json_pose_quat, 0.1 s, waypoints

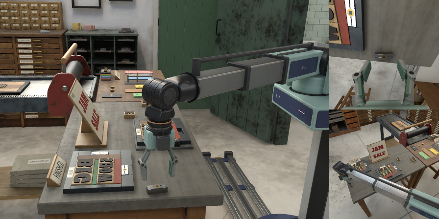R 749 486 920, 0 0 -100, -99 -16 0, 66. Camera 861 1327 1395, -14 -94 -32, -99 14 3
{"arm": {"position": [0.749, 0.486, 0.920], "rotation": [0.001, 0.760, -0.649, 0.002], "gripper": 0.066}}

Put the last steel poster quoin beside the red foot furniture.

{"arm": {"position": [0.750, 0.485, 0.888], "rotation": [-0.002, 0.758, -0.652, 0.001]}}
